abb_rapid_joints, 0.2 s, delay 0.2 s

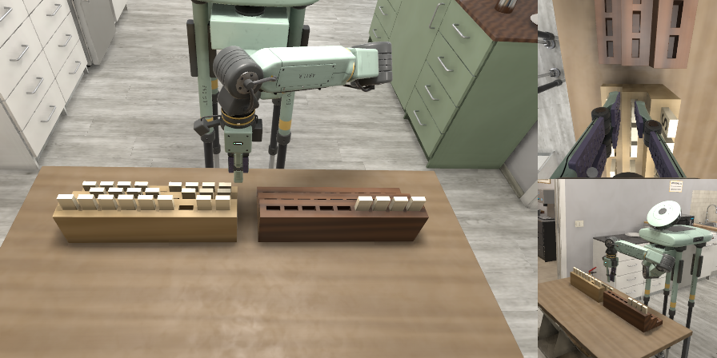R joints -64 115 63 118 55 100 27, 580 -23 153, 0 1 -100, 100 1 0, 18. Torso joints 571. Base. Camera 1135 -19 742, -67 8 -74, 4 100 7
MoveAbsJ [-64.1,114.9,62.6,117.6,55.2,100.4,26.7], vmax, fine, tool0;
g_MoveTo 18.4;
Set_torso [571.3];
Set_base [0.0,0.0,0.0];

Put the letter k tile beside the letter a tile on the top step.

MoveAbsJ [-48.1,114.4,64.4,119.7,56.0,97.9,9.9], vmax, fine, tool0;
Set_base [-0.1,-0.1,0.0];
